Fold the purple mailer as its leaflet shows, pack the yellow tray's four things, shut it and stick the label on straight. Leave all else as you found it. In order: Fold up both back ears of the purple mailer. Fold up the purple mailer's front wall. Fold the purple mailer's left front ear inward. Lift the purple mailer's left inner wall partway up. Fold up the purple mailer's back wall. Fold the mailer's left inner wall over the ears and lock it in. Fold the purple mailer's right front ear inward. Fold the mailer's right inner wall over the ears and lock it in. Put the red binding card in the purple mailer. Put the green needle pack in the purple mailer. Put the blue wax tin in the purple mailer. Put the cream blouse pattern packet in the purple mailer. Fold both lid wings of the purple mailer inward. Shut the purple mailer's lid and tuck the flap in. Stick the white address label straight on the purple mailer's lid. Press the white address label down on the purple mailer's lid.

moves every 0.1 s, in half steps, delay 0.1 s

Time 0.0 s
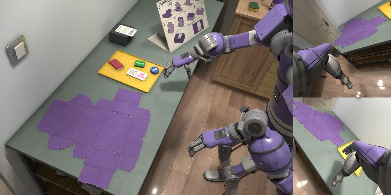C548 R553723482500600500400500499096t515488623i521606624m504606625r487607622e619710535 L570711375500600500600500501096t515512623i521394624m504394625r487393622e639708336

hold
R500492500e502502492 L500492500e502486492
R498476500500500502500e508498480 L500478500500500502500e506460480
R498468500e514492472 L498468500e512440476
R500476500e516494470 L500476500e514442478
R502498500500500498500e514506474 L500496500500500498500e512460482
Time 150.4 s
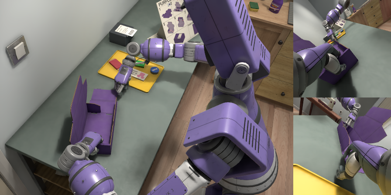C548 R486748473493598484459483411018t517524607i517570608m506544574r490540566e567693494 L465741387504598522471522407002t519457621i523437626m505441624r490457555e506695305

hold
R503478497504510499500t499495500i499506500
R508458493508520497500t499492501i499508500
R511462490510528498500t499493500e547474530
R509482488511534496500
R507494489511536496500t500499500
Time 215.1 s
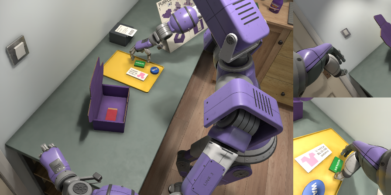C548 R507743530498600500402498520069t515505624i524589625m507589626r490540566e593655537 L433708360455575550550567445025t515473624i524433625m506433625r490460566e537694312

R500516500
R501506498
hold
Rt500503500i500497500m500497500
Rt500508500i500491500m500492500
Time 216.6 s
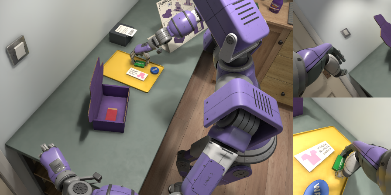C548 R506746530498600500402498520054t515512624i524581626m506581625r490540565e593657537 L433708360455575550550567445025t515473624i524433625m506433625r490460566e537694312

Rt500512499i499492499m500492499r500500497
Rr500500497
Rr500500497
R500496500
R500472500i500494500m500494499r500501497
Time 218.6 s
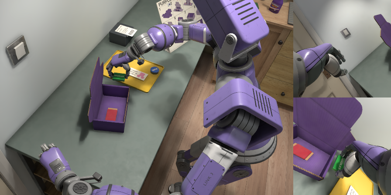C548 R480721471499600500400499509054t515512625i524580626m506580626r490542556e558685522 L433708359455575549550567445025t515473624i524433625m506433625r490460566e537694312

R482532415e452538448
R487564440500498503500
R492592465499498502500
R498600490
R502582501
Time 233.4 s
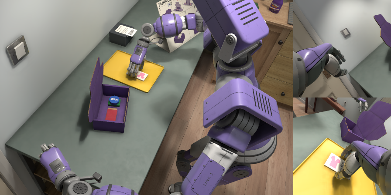C548 R505746509499600497456497410065t515507624i521587625m504587625r487587622e582676533 L433708360455575550550567445025t515473624i524433625m506433625r490460566e537694312

R500506500
hold
hold
hold
Rt500503500i500498500m500497500r500497500
Rt500505500i500495500m500495500r500495500
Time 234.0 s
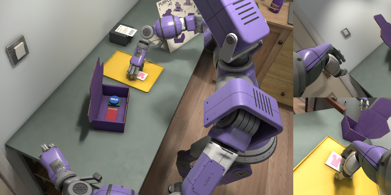C548 R505747509499600498456498410065t515507624i521586625m504586625r487587622e582675533 L433708359455575550550567445025t515473624i524433625m506433625r490460566e537694312

Rr500495500
Rt500505500i500495500m500495500r500495500
Rt500505500i500495500m500495500r500495500
Ri500495500m500495500r500495500
Rt500505500i500495500m500495500r500495500
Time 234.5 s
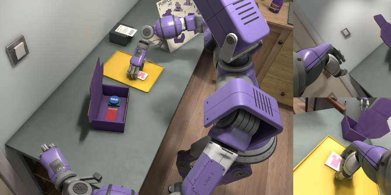C548 R505747509499600498456498410055t515508624i521578625m504578625r487578622e582675533 L433708360455575550550567445025t515473624i524433625m506433625r490460566e537694312

Rt500506500i500495500m500495500r500495500
Ri500495500m500495500r500495500
Ri500495500m500495500r500495500
Rt500506500i500494500m500495500r500495500
Rt500507500i500494500m500495500r500495500
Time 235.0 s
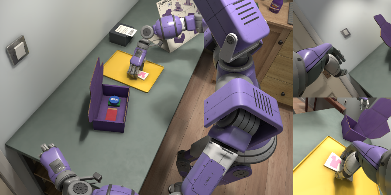C548 R505747509499600498456498410048t515508624i521571626m504571625r487571622e582675533 L433708359455575550550567445025t515473624i524433625m506433625r490460566e537694312

Ri500494500m500495500r500495500
Ri500493500m500495500r500495500
Ri500493500m500495500r500495500
Rt500503500i500493500m500495500r500495500
Ri500491499m500494500r500495500
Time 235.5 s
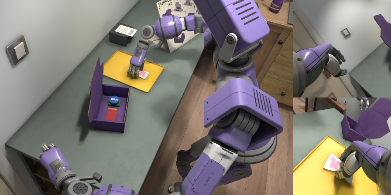C548 R505747509499600498456497410040t515510624i521565627m504565626r487564622e582675533 L433708359455575550550567445025t515473624i524433625m506433625r490460566e537694312

Ri500491499m500494500r500494500
Ri500490499m500494500r500494500
Ri500492499m500494499r500494500
Ri500492499m500494499r500494500
Ri500491498m500494499r500494499
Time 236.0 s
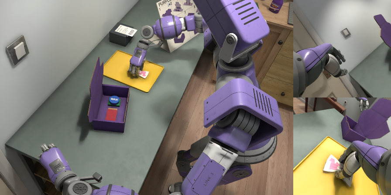C548 R504747509499600497456497410031t515510624i521555626m504556625r487555622e582676533 L433708359455575550550567445025t515473624i524433625m506433625r490460566e537694312

Ri500492498m500495500r500493499
Rm500495500r500494499
Rm500495500r501495500
Rm500494499
Rt501521498i499494498m500496498
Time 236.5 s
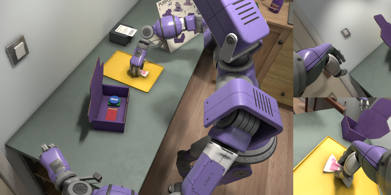C548 R504747509499600498456497410025t515510624i521549625m504550626r487548622e582676533 L433708359455575550550567445025t515473624i524433625m506433625r490460566e537694312

Rt502534494i498487495m500493496
Rt504543489i497482491m501491495
Rt503536488i497483491m501490495
Rt503530489
Rt503529490
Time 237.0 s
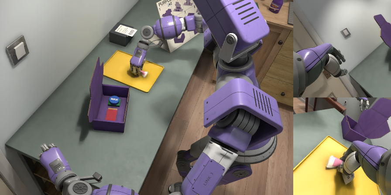C548 R505747509499600498456497410001t515529623i521545624m505545624r488547622e582676533 L433708360455575550550567445025t515473624i524433625m506433625r490460566e537694312

hold
Rt503529489
Rt503529489
hold
hold
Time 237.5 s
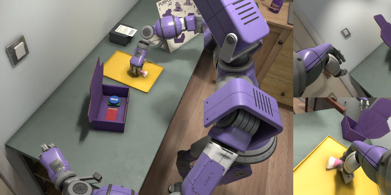C548 R505747509499600497456497410000t515530623i522546624m505545624r488547622e582676533 L433708359455575550550567445025t515473624i524433625m506433625r490460566e537694312

Ri497483491
hold
hold
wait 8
R500490500
R500476500
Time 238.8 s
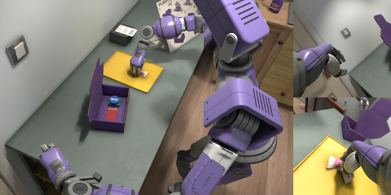C548 R505747509499600497456497410000t515531623i521546624m505546624r488547622e582675533 L433708359455575550550567445025t515473624i524433625m506433625r490460566e537694312

R500460500
R500448500
R500432500
R499428502
R500456500
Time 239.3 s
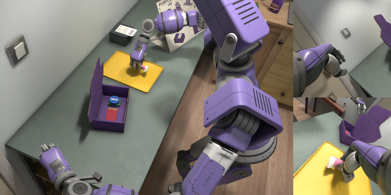C548 R505733509499600498456497410000t515531623i521546624m505546624r488547622e584668535 L433708360455574550550567445025t515473624i524433625m506433625r490460566e537694312

R500486500
hold
R500500500
R493500499500504500500
R460496498500516500500
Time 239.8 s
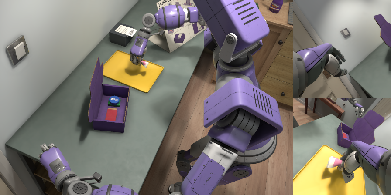C548 R504730509499600497456497410000t515531623i521546624m505546624r488547622e584667535 L433708360455575550550567445025t515473624i524433625m506433625r490460566e537694312

R424490498501530498500
R415488487501538498500
R428488477500540500500
R444488467502540501500
R459488459502540501500
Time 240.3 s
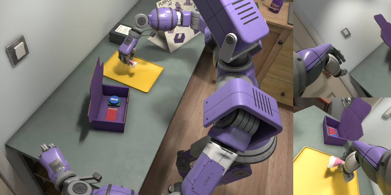C548 R487727506499600498431498427000t515531623i521546624m505546624r488547622e574674532 L433708360455575550550567445025t515473624i524433625m506433625r490460566e537694312

R472488452500540500500
R480488445501540498500
R488488439501540498500e487502497
R495490431500540500500
R496488427500540500500
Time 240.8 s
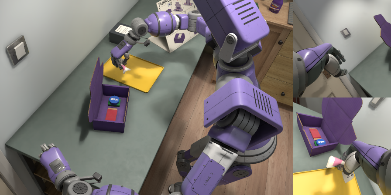C548 R481724493500600500412500453000t515531623i521546624m505546624r488547622e571675531 L433708360455575550550567445025t515473624i524433625m506433625r490460566e537694312

R497488422500540500500
R494490412500538500500
R490492399500538500500
R485492395500530503500
R485496389500524503500
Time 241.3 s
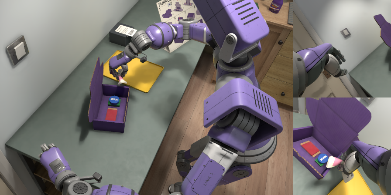C548 R479721468499600500401499490000t515531623i521546624m505546624r488547622e556688520 L433708360455575549550567445025t515473624i524433625m506433625r490460566e537694312

R485498389500518503500e421538420
R483502391500516500500
R482518395500514500500
R485538410500512503500
R492572444
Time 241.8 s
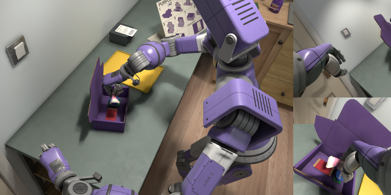C548 R475723439498600500400498505000t515531623i521546624m505546624r488547622e539697498 L433708359455575550550567445025t515473624i524433625m506433625r490460566e537694312

R496594479
R501586498e524524496
R500556503500500500500t503528490i498483491e516512503
R500528503t502520494i499492496m500500499r499506501
R502512501t501505499i500509501m499514502r499513501
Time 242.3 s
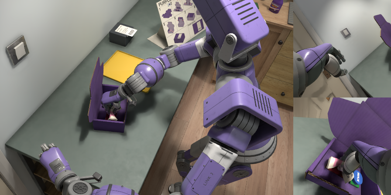C548 R474742435498600501400497507000t515531623i521546624m505546624r488547622e543703494 L433708360455575550550567445025t515473624i524433625m506433625r490460566e537694312

Rt500494501i500519501m499520502r499523502
Rt500491501i500519501m500515500r500516499
R500500500t500490501i500518499m500515498r501510499
Ri500512498m500511498
Rt500497500i500506499
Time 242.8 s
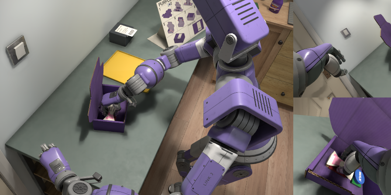C548 R474743435497600501400497507031t515523625i521569626m504568626r487569622e543703495 L433708360455575550550567445025t515473624i524433625m506433625r490460566e537694312

Ri500498500m500500501
Rt500509499i500498501m500499501
Rt501520496i500493499m500496499
Rt502529492i500489498m500493498
Rt500497500i500501500m500500501
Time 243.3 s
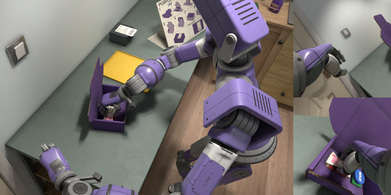C548 R474743434497600501400497507022t516534622i521570624m504572624r488570622e543703495 L433708360455575550550567445025t515473624i524433625m506433625r490460566e537694312

Rt499485503i500502501m500499501
Rt499479505i500504502m500501501
Rt499491502
Rt500495500i500503500m500502500r500503499
R500496500t500493500i500507500m500507500r500508499
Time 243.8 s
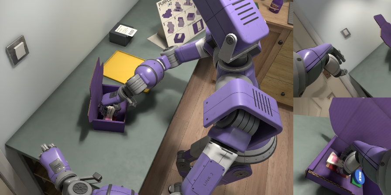C548 R474743434497600501400497507033t515523625i521570626m504570625r488570622e543703495 L433708360455575550550567445025t515473624i524433625m506433625r490460566e537694312

R500490500m500507500
R500488500
R500488500
R500490500
R500490500
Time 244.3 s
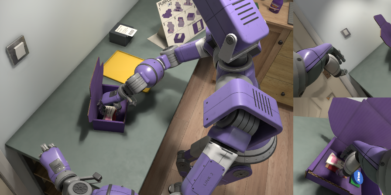C548 R474740434497600500400497507046t515516625i521577626m504577625r488578621e543703495 L433708360455575550550567445025t515473624i524433625m506433625r490460566e537694312

R500494500
hold
hold
R500468500
R500436500
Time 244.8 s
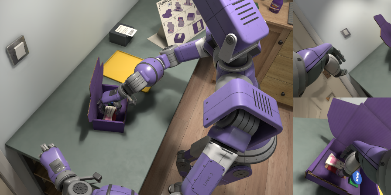C548 R474739435498600501400498507046t515516625i521577626m504577625r488578621e542702495 L433708360455575550550567445025t515473624i524433625m506433625r490460566e537694312

R500420500
R503426503e476470504
R521436512e490474518
R542450524e507484529
R554458532e516490534
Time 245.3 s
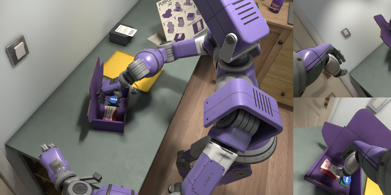C548 R477720436497600501400497507047t515516625i521577626m504578625r488578621e539696498 L433708359455575550550567445025t515473624i524433625m506433625r490460566e537694312

R551458532e516488534
R532476518
hold
R500500500
hold
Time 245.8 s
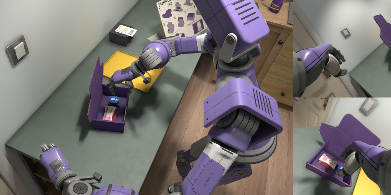C548 R486713441497600500400497507047t515516625i521577626m504578625r488578621e541694503 L433708359455575550550567445025t515473624i524433625m506433625r490460566e537694312

hold
hold
E508498
E530491
E563481
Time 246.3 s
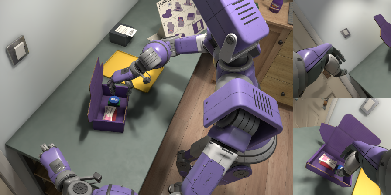C548 R486713441497600501400497507047t515516625i521577626m504578625r488578621e541694503 L433708360455575550550567445025t515473624i524433625m506433625r490460566e537694312

E597471
E620465
E628463
E621465
E597472
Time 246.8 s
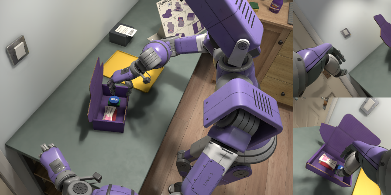C548 R486713441497600501400497507047t515516625i521577626m504578625r488578621e541694503 L433708359455575550550567445025t515473624i524433625m506433625r490460566e537694312

E562482
hold
hold
hold
hold
